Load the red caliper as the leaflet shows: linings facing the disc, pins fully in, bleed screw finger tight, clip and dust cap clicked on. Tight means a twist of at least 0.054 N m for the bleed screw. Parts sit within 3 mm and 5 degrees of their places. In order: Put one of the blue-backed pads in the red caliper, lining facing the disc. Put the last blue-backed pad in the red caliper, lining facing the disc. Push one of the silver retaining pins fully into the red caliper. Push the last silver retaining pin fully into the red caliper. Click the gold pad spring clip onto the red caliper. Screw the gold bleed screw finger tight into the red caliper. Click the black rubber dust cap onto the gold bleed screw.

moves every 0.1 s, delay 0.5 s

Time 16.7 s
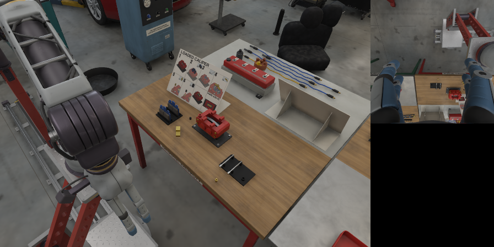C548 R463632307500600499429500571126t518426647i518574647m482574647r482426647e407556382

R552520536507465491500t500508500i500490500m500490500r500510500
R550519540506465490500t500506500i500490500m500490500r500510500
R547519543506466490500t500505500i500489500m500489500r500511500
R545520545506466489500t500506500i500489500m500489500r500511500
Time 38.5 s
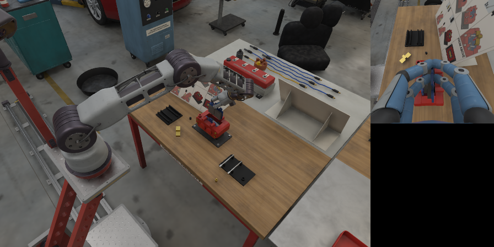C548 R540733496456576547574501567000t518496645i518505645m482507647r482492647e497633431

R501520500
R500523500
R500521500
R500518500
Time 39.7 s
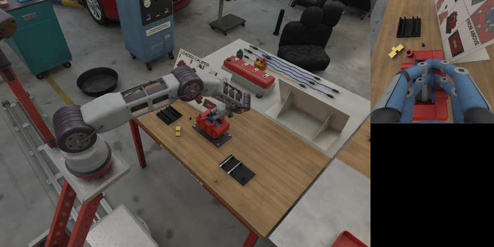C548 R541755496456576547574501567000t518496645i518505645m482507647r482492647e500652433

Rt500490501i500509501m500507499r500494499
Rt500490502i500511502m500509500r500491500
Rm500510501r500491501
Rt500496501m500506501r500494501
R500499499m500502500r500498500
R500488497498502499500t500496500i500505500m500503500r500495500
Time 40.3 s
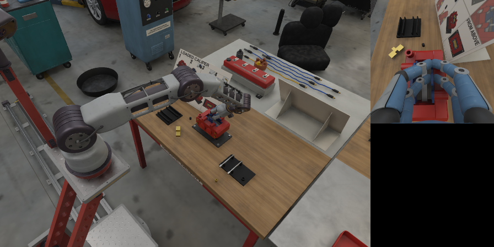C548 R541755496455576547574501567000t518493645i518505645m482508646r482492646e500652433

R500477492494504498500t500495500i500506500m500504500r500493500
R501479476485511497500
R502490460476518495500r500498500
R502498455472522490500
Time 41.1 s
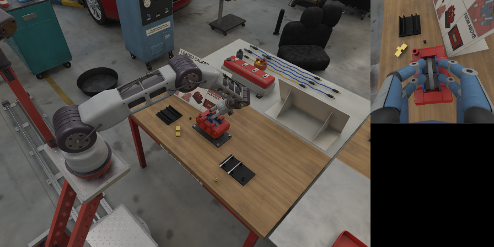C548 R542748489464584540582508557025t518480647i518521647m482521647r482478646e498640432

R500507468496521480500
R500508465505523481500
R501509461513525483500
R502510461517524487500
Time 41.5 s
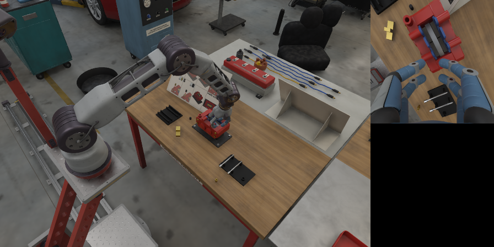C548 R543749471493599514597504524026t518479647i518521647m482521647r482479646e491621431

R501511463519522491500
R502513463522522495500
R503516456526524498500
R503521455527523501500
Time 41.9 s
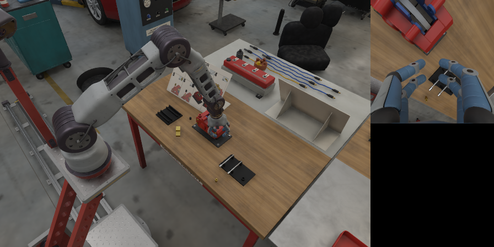C548 R544752456524596511597477490026t518479647i518521647m482521647r482479646e487611429

R502525461524519503500
R502522473518513504500
R501512486510507502500
hold
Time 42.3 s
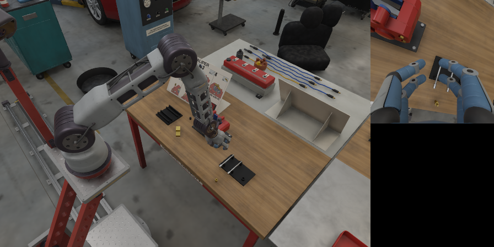C548 R546757440541587528584476451026t518479647i518521647m482521647r482479646e493611417

hold
hold
R500510501
R501520501499499500500
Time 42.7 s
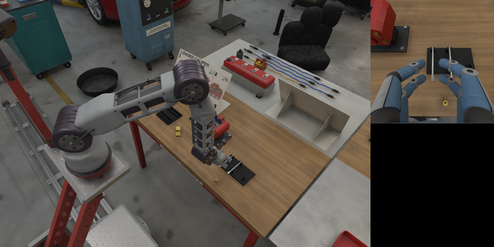C548 R547766426546578543569500427026t518479647i518521647m482521647r482479646e503623399

R501525501
R500522500
R499514500
R500505500
hold
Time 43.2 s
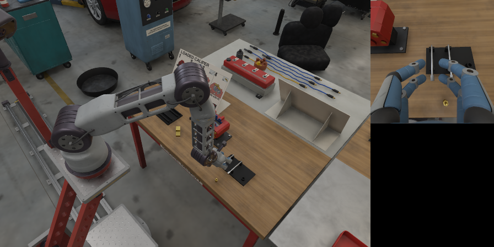C548 R547768426546577543568500427026t518479647i518521647m482521647r482479646e504626397

Rt500502500i500498500m500498500r500501500
Rt500505500i500495500m500495500r500504500
Rt500505500i500495500
Rt500505500i500495500m500495500r500504500
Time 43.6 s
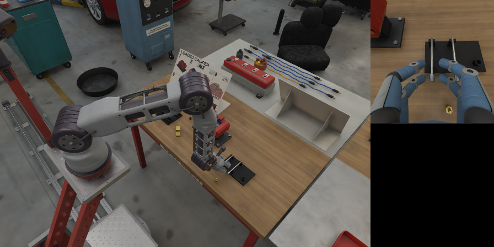C548 R547776426546578543569500427026t518479647i518521647m482521647r482479646e507634398

Rt500505500i500495500m500495500r500504500
Rt500505500i500495500m500495500r500504500
Rt500505500i500495500m500495500r500504500
Rt500505500i500495500m500495500r500505500
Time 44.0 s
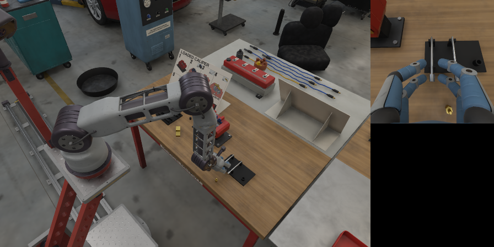C548 R547777426546578543569500427020t518483647i518519647m482518647r482481646e507635398

Rt500505500i500495500m500497500r500505500
Rt500505500i500495500m500500499r500499500
Rt500501500m500497499r500502499
Rt500504498i500494497m500491497r500508497
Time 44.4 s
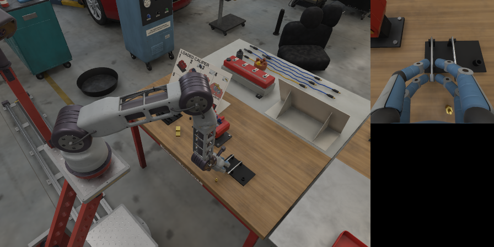C548 R547777426546578543569500427008t518489647i518513647m482513647r482485646e507634398

Rt500509495i500486493m500483493r500517493
Rt500514492i500479488m500476488r500524489
Rt500514492i500479488m500476487r500524488
R500497500
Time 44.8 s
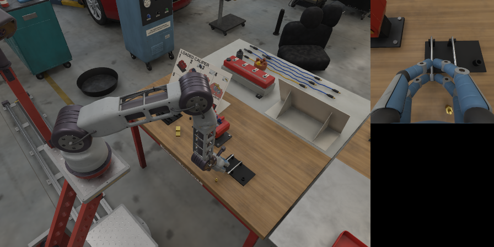C548 R547777426546578543569500427000t518494647i518508647m482512647r482486647e507634398

R499485501
R496471503
R483464514
R468466526501501499500
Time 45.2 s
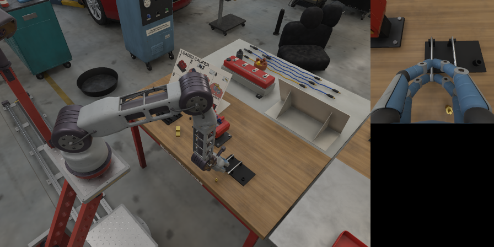C548 R547777426546578543569499427000t518496646i518506646m482510647r482488647e507634398

R458474535
R453482539502500498500
R451489541
R452493542502500498500
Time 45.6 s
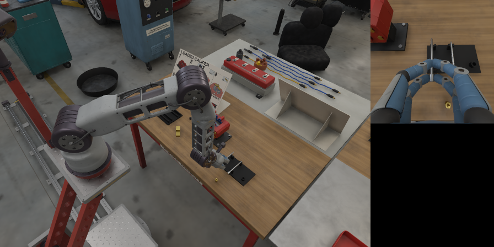C548 R546768427546577543569499427000t518496646i518506646m482510646r482488646e505628398

R453496543502500498500
R456498543
R465500540501500499500
R477501534
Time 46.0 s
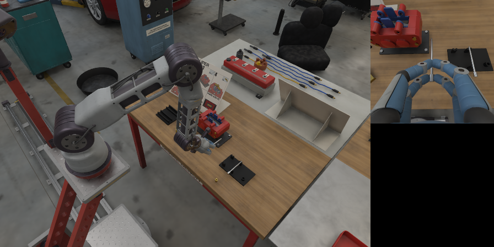C548 R527758442548576544568500427000t518496646i518506646m482510646r482488646e497617412

R489501520
hold
hold
hold
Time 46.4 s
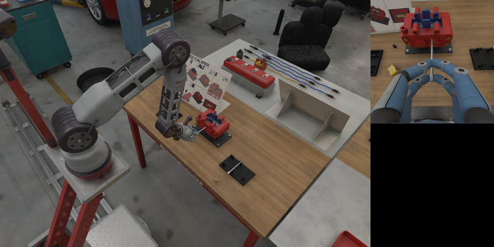C548 R507756461550574546568500427000t518496646i518506646m482510646r482488646e487616435

R501499502501499499500
R501499505502499499500
R503500505
R505500505
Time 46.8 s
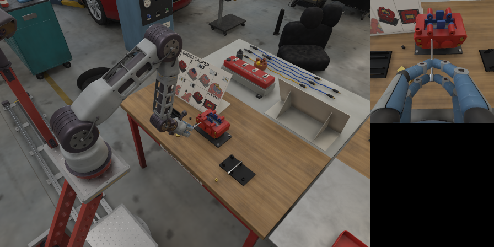C548 R503757468550573546568500427000t518496646i518506646m482510646r482488646e480617446

R507500506
R509499509
R512499511
R514500513
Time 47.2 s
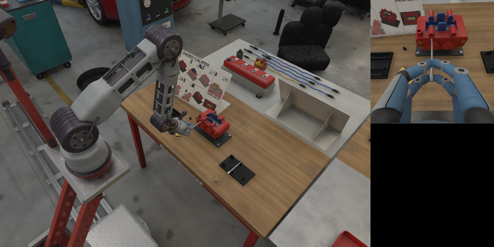C548 R503756469550572548569500427000t518496646i518506646m482510646r482488646e480618446

R517500515
R518499517
R518499517
R518499517
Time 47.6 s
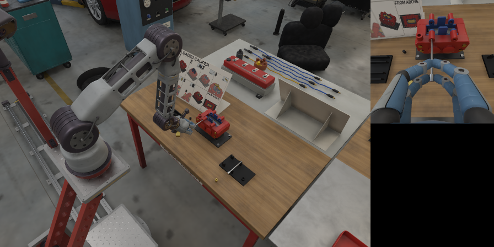C548 R507756472550572548569500427000t518496646i518506646m482510646r482488646e480617446

R518500516
R517500515
R514500513
R511499511
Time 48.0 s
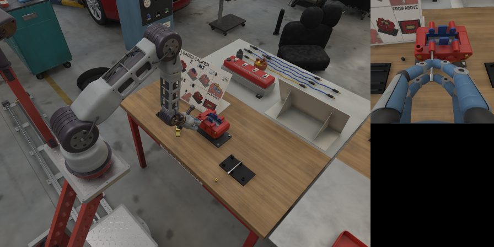C548 R514756479550572548569500427000t518496646i518506646m482510646r482488646e479617447

R507499508m500476488
R504500505
R502500503501500499500
hold
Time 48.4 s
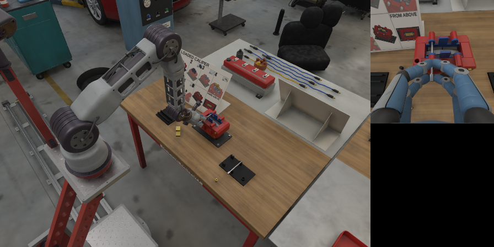C548 R522756486550572548569500427000t518496646i518506646m482510646r482488646e479618447

hold
R500500501i500480489m500476488r500522489
R500500500t500507496i500487493m500483492r500516493
Rt500495499i500501498m500497497r500503498
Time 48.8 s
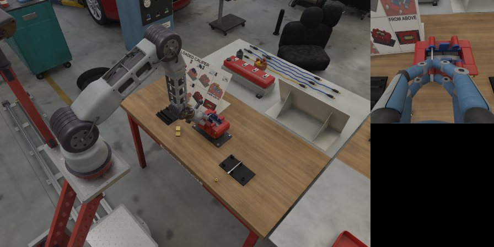C548 R524756488550572548569500427000t518496646i518506646m482510647r482489646e479618448

Rt500488501i500511501m500506500r500495501
Rt500488501i500512501m500508500r500493500
Ri500510502m500507501r500493501
Rm500504500r500496500
R500498499i500502500
R501488496t500497500i500504500m500503500r500498500
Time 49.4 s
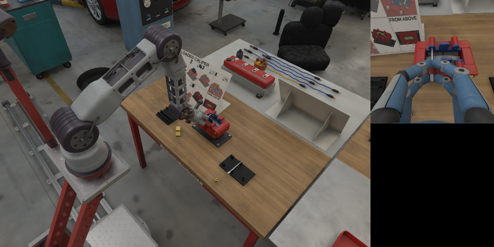C548 R524756488551572548569500427000t518494645i518506645m482511647r482488646e479618448

R504479491m500502500
R511479475
R518485459
R523492448499500501500
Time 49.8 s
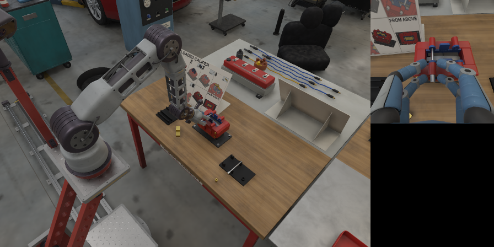C548 R524756488551571548569500427019t518482646i518517647m482519647r482481647e479618448

R524498447
R524504446499500502500
R523506446498500502500
R523508446498500502500
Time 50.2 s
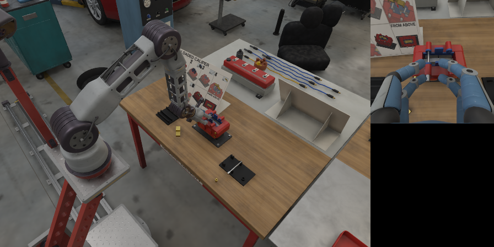C548 R526749483551571548569500427025t518479646i518521647m482521647r482480647e480612442

R523511447
R524514448499500501500
R523516449498501501500
R522520450
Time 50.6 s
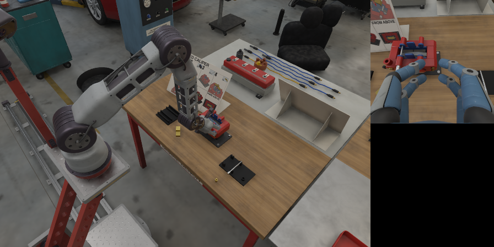C548 R537748461550573547569500427026t518479646i518521647m482521647r482479647e489610424

R521523454499500501500
R516526465
R510526478
R504517490
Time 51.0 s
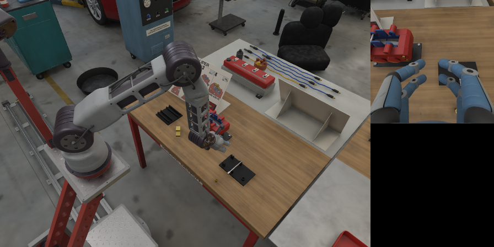C548 R547752437548575546569500427026t518479646i518521647m482521647r482479647e497613405

R501505496
hold
hold
R501510501500500501500
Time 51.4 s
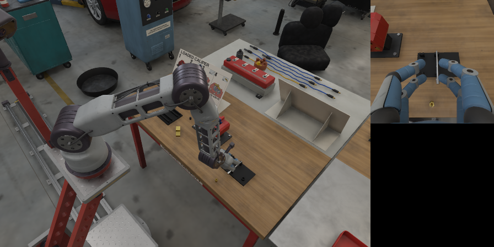C548 R556762418547576544569500427026t518479646i518521647m482521647r482479647e504623390

R501519500
R500524500
R500521500499501500500
R500514500
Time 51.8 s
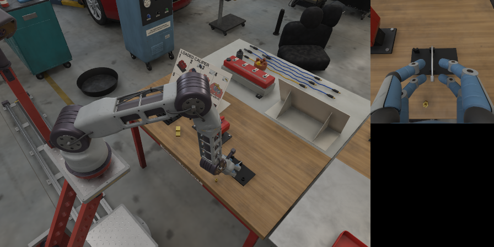C548 R557766415547576544569500427026t518479646i518521647m482521647r482479647e505627388

hold
hold
Rt500501500i500498500m500498500r500502500
Rt500505500i500495500m500495500r500505500
